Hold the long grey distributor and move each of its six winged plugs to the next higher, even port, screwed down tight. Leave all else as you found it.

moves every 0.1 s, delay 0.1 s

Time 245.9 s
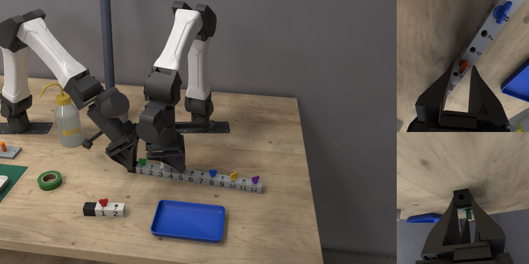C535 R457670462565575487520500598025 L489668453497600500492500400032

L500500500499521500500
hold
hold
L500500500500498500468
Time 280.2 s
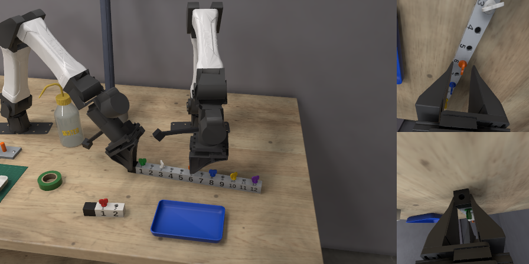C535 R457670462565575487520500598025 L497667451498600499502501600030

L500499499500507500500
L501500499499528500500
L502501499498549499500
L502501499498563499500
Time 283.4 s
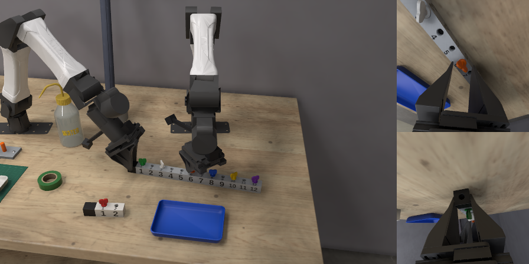C535 R457670462565575487520500598025 L497667451498600499568502573032

L499500500501435501500
L499500499501455501500
hold
hold
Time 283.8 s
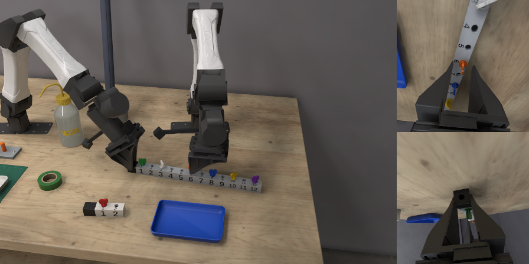C535 R457670462565575487520500598025 L497667451497600498504502600032

L500500500500499500500
hold
L500500500500500500468
L500500500500502500500
L500500500500507500500
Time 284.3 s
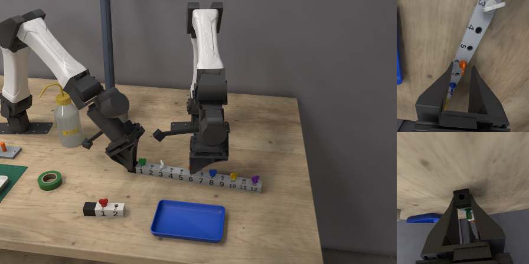C535 R457670462565575487520500598025 L497667451497600499502501600012

L500500500499527500500
L501500499498549499500
L502500499498564499500
L501500499498568499500
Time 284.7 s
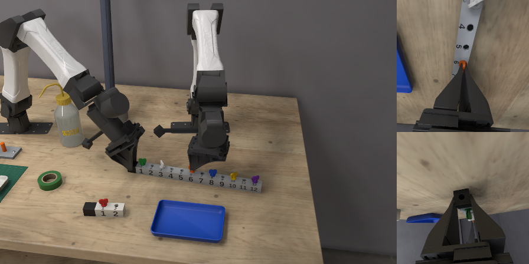C535 R457670462565575487520500598025 L496667451497600499543503590002

L500500499498568499500
L500501499498569499500
L500501499498569499500
L500501499498568499500
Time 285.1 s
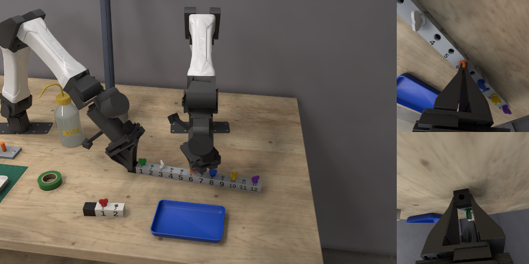C535 R457670462565575487520500598025 L496668451497600499597503524002

L500500499498568499500
L499500500498569499500
L499500500498569500500
L499500500498568500500
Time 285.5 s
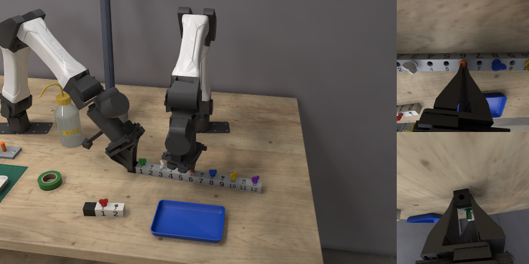C535 R457670462565575487520500598025 L496668451497600500580502440002

L500500500498568500500
L501500501498564500500
L501500501498544500500
L501500500499521499500
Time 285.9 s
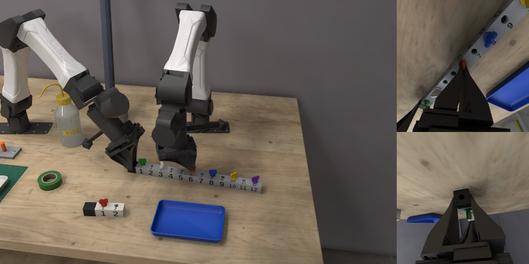C535 R457670462565575487520500598025 L496668451497600500508500400002

hold
hold
L500499500500475500530
L499499499501450500500
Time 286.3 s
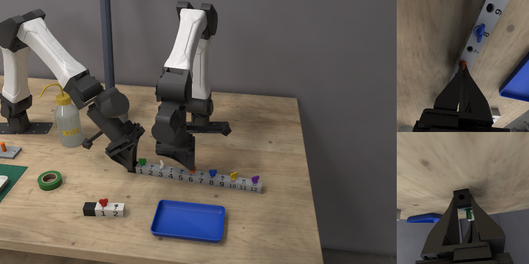C535 R457670462565575487520500598025 L496668451497600500500500400002

L499499499502434500500
L500499499502432500500
L501499499502431500500
L501499499502430500500
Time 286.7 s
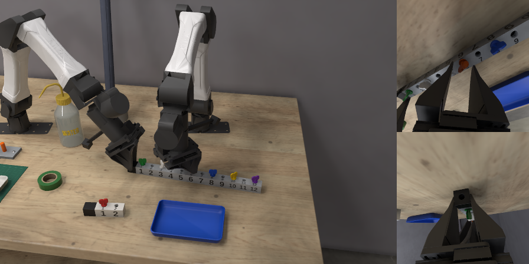C535 R457670462565575487520500598025 L496668451497600499573502432032

L501500499502430500500
L501500499502431500500
L501500499502430501500
L502499499501431501500
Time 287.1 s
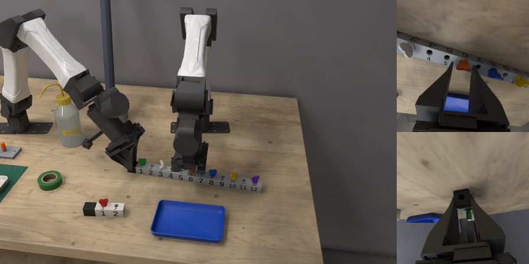C535 R457670462565575487520500598025 L496667451497600499599503515032

L502499500501431500500
L502499501502431500500
L500500501502431501500
L499500501501434501500
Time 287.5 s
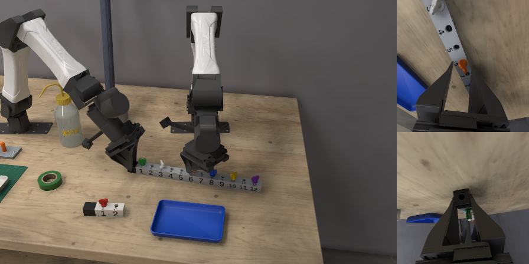C535 R457670462565575487520500598025 L497667451497600499550502586032

L500500501501455501500
hold
L500500500500495500500
hold
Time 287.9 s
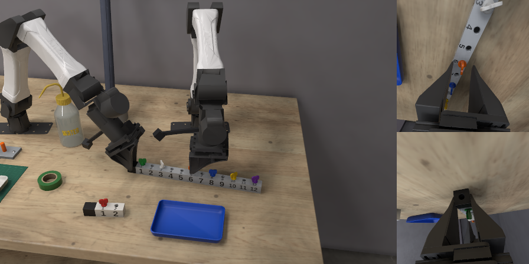C535 R457670462565575487520500598025 L497667451497600499502501600032

L500500500
L500500500500500500468
L500500499500502500500
L500500498499507500500
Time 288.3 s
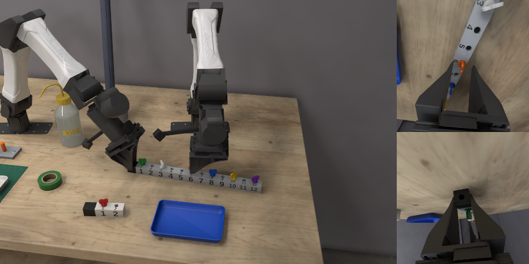C535 R457670462565575487520500598025 L496667451497600499502501600019

L501500498499527499500
L501500499499549499500
L501501498498564499500
L501501498498568499500
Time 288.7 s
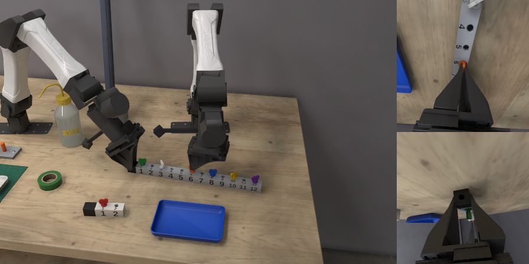C535 R457670462565575487520500598025 L496667451497600499543502590002

L501501499498568499500
L500501498498568499500
L500501498497568499500
L499501498497569499500
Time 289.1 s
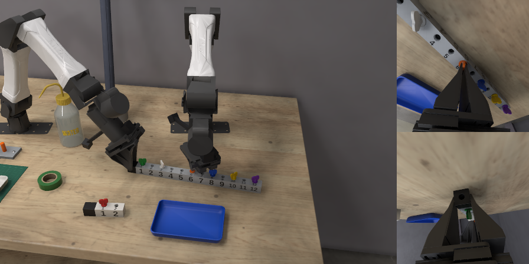C535 R457670462565575487520500598025 L496668451497600500597503524002

L499501499498568499500
L499500499498569500500
L499501499498568500500
L499501499497568500500
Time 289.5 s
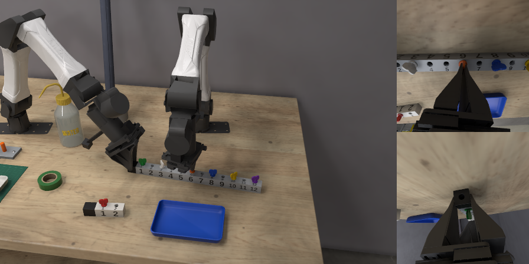C535 R457670462565575487520500598025 L496668451497600500580502440002

L500500499498568500500
L500500500498564500500
L500500499498545500500
hold
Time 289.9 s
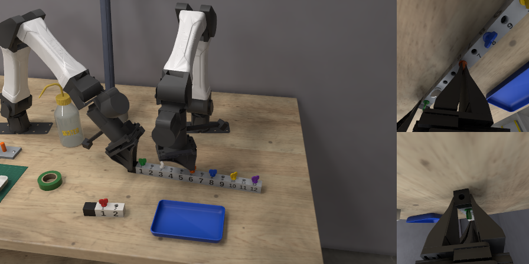C535 R457670462565575487520500598025 L496668451497600500508500400002

hold
L500500500500501500500
hold
L500500499500496500530
L499499498500475500500
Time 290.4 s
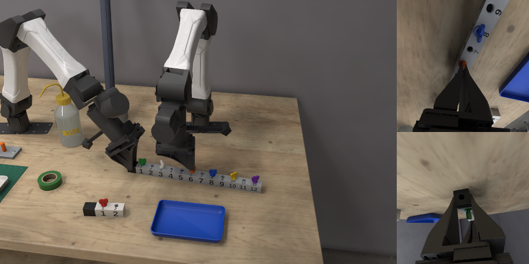C535 R457670462565575487520500598025 L496668452497600500499500400002

L498499498501452500500
L499499498501437500500
L500500499502432500500
L501500499502430500500
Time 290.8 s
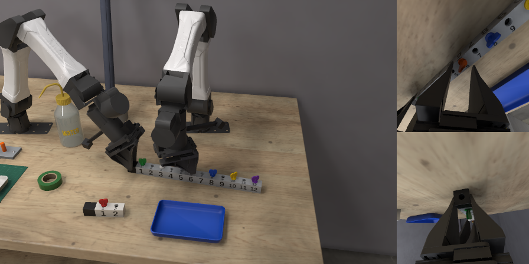C535 R457670462565575487520500598025 L496668451497600499546501411032

L501500499502431500500
L501500499501431501500
L501499500501431501500
L502499500502431501500
